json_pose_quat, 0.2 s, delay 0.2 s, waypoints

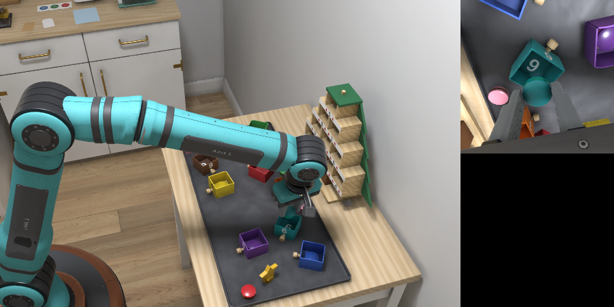R 782 -61 86, -5 20 -98, -97 -24 0, 34. Camera 487 -849 1050, 13 72 -68, 98 -18 -1
{"arm": {"position": [0.782, -0.061, 0.086], "rotation": [0.064, -0.782, 0.614, 0.081], "gripper": 0.034}}

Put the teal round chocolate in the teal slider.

{"arm": {"position": [0.782, -0.065, 0.062], "rotation": [0.063, -0.783, 0.614, 0.080], "gripper": 0.031}}
